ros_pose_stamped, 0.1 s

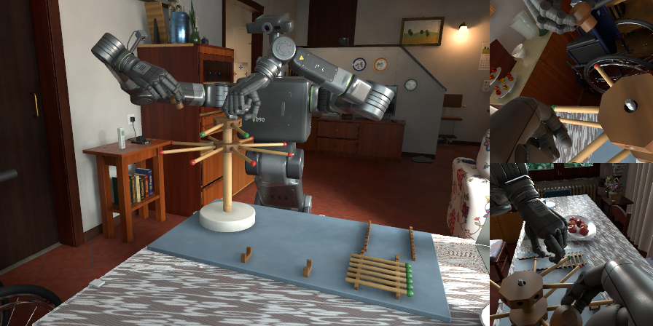R 489 -203 409, -51 40 -76, 53 84 8, 30, tips 15 25 125, 24 69 125, 6 69 126, -10 43 56, -22 42 51. L 485 -3 349, 3 -2 -100, -58 81 -3, 7, tips 18 -31 106, 18 -63 108, 6 -43 74, -10 -41 64, -21 -38 58. Base. Camera 1423 279 476, -93 -27 -24, -28 96 1
right_pose: {position: {x: 0.4894, y: -0.2033, z: 0.4092}, orientation: {x: -0.245, y: -0.906, z: -0.133, w: 0.318}}
right_gripper: {position: 0.0296}
right_thumb: {thumb_x: 0.0151, thumb_y: 0.0248, thumb_z: 0.1248}
right_index: {index_x: 0.0237, index_y: 0.0694, index_z: 0.1253}
right_middle: {middle_x: 0.0063, middle_y: 0.0694, middle_z: 0.1255}
right_ring: {ring_x: -0.0097, ring_y: 0.0435, ring_z: 0.0555}
right_little: {little_x: -0.0219, little_y: 0.0415, little_z: 0.0509}
left_pose: {position: {x: 0.4849, y: -0.0031, z: 0.3491}, orientation: {x: -0.307, y: 0.951, z: -0.014, w: 0.012}}
left_gripper: {position: 0.0074}
left_thumb: {thumb_x: 0.0178, thumb_y: -0.0309, thumb_z: 0.1064}
left_index: {index_x: 0.0177, index_y: -0.0632, index_z: 0.1076}
left_middle: {middle_x: 0.0063, middle_y: -0.0434, middle_z: 0.0740}
left_ring: {ring_x: -0.0097, ring_y: -0.0405, ring_z: 0.0645}
left_little: {little_x: -0.0210, little_y: -0.0383, little_z: 0.0584}
base: {forward: 0.0000, left: 0.0000, turn_left: 0.000}

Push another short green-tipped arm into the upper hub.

right_pose: {position: {x: 0.4893, y: -0.2014, z: 0.4095}, orientation: {x: -0.245, y: -0.906, z: -0.132, w: 0.317}}
right_gripper: {position: 0.0150}
right_thumb: {thumb_x: 0.0162, thumb_y: 0.0369, thumb_z: 0.1225}
right_index: {index_x: 0.0226, index_y: 0.0644, index_z: 0.1238}
right_middle: {middle_x: 0.0062, middle_y: 0.0636, middle_z: 0.1238}
right_ring: {ring_x: -0.0098, ring_y: 0.0428, ring_z: 0.0558}
right_little: {little_x: -0.0215, little_y: 0.0415, little_z: 0.0509}
left_pose: {position: {x: 0.4990, y: 0.0597, z: 0.3412}, orientation: {x: -0.316, y: 0.946, z: -0.065, w: 0.018}}
left_gripper: {position: 0.0076}
left_thumb: {thumb_x: 0.0177, thumb_y: -0.0309, thumb_z: 0.1063}
left_index: {index_x: 0.0174, index_y: -0.0629, index_z: 0.1074}
left_middle: {middle_x: 0.0065, middle_y: -0.0436, middle_z: 0.0746}
left_ring: {ring_x: -0.0097, ring_y: -0.0406, ring_z: 0.0658}
left_little: {little_x: -0.0209, little_y: -0.0393, little_z: 0.0591}
base: {forward: 0.0000, left: -0.0001, turn_left: 0.000}
